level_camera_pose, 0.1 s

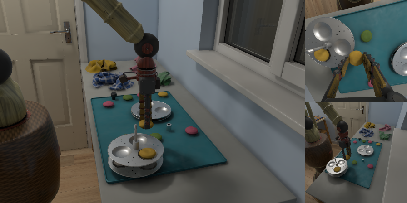R -11 489 862, 1 100 0, -12 0 99, 46. Base. Camera 617, 1 43 90, 100 -3 0
R497622465501600500488500599046 B500500500

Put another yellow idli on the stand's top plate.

R485619461500600500474500596046
